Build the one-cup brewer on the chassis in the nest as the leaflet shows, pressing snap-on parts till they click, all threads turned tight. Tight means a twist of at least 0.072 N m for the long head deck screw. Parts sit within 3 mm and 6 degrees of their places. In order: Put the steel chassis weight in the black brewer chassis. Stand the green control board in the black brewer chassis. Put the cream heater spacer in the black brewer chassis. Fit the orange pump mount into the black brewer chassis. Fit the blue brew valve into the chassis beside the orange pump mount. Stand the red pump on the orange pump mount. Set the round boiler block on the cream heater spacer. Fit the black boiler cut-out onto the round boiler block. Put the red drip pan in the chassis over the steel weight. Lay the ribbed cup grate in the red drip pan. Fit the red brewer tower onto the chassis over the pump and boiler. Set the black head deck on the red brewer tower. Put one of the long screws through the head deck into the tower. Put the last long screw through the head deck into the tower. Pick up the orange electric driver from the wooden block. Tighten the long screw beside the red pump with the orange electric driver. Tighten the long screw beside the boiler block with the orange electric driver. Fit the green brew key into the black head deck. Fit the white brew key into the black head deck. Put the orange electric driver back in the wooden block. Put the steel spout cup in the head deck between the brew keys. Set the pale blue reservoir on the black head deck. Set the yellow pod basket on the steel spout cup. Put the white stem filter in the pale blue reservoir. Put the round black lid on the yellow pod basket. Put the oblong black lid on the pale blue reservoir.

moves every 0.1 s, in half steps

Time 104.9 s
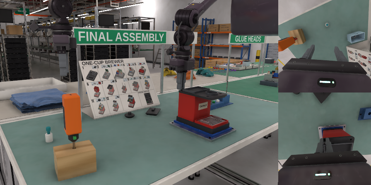C513 R547545493499600501579500561008e596431528 L437522447500600500478500598068e484435393

R503506499
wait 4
R504496500
hold
hold
R503498499
hold
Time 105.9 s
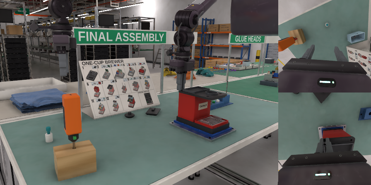C513 R547545493499600501579500561008e596432528 L437522447500600500478500598068e484435393

hold
hold
R503500499500500500510
R503500499500500500506
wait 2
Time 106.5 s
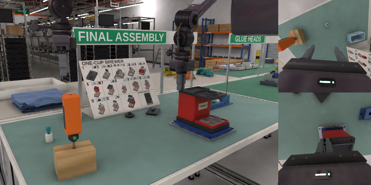C513 R546545493499600501579500561013e596432528 L437522447500600500478500598068e484435393

hold
hold
R504488500
R504464500
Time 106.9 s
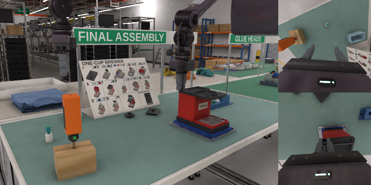C513 R547545493499600501579500561014e596432528 L437522447500600500478500598068e484435393

R515452507500504500521
R536464525500514500500
R563480546498524499500
R585488567498532499500e583490552
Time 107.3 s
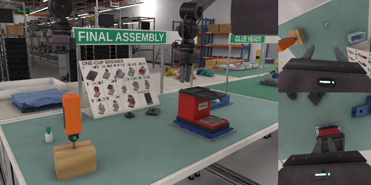C513 R554537498499600501585500553029e605427534 L437522447500600500478500598068e484435393

R599494579498538499500e597486549
R604498582500540500500
R601500580500540500500
R600504577500540500500e626518532
